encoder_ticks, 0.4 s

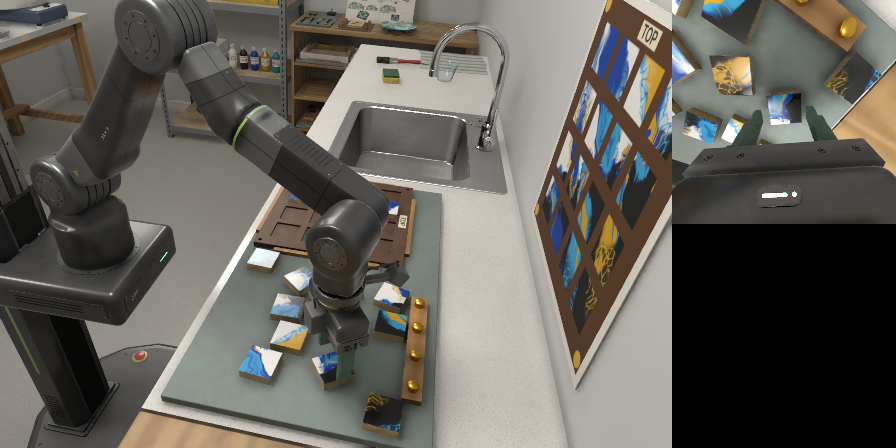R joints 17 49 65 0 66 -50, 617 -239 58, -1 1 -100, 55 -84 -1, 63. Torso joints 487. Base. Camera 676 -714 642, -11 81 -58, 98 17 5
2243,2610,2782,2051,2803,1476,63,487,0,0,2048

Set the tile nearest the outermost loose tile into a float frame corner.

2241,2629,2795,2047,2772,1475,40,487,0,0,2048
